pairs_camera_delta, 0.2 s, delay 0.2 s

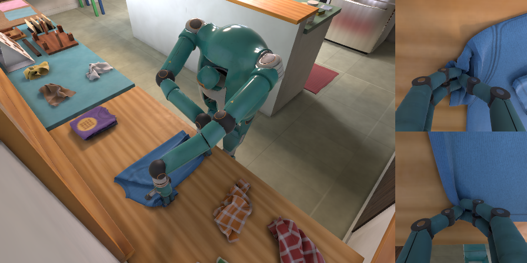R 28 112 1199, 1 67 74, -70 -52 48, 0, tips 0 -6 142, 12 6 143, -12 6 143. L -143 296 1034, 0 67 74, -69 -54 49, 0, tips 0 4 141, 12 -7 144, -12 -6 143. Base. Camera 1761, 0 -67 -74

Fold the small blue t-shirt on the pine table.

R: position x=-2 y=+1 z=+3 rotation rx=+0.1 ry=+0.0 rz=+0.0 thumb thumb_x=+0 thumb_y=+19 thumb_z=-12 index index_x=+0 index_y=-15 index_z=-7 middle middle_x=+0 middle_y=-16 middle_z=-7 | L: position x=-1 y=+0 z=+4 rotation rx=+0.1 ry=+0.0 rz=+0.0 thumb thumb_x=+0 thumb_y=-19 thumb_z=-12 index index_x=+0 index_y=+18 index_z=-8 middle middle_x=+0 middle_y=+15 middle_z=-7 | base forward=+0 left=+0 turn_left=+0.0
